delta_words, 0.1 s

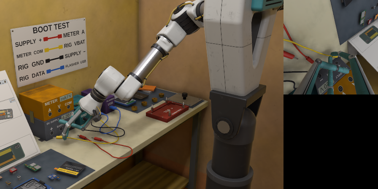R -281 616 1166, -60 80 3, -80 -60 4, 34, tips 0 53 154, 8 1 200, -7 2 200. Base. Camera 646, 0 36 93, 100 -1 0

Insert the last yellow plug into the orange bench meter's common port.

R right 2 up 3 near 1 cw 1 open 9t500499499i478496491m523497491
